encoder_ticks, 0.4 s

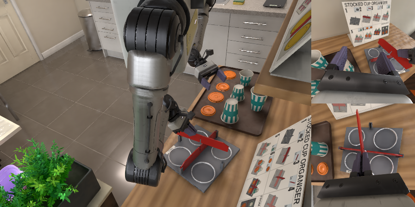R joints -6 19 -94 106 -49 -94 -71, 85 -19 149, 66 -7 -75, -22 -97 -10, 3. L joints 10 68 -100 124 -98 -46 -65, 162 201 259, 67 -67 -31, -72 -68 -10, 77. Torso joints 651. Base. Camera 190 -671 896, -27 71 -65, 96 26 -11
1974,2268,981,3250,1493,975,1235,3,2157,2819,907,3460,938,1520,1304,77,651,0,0,2048

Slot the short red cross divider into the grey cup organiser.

1912,2172,1069,3141,1454,888,1276,0,2177,2794,931,3457,1235,1497,1209,77,651,0,0,2048
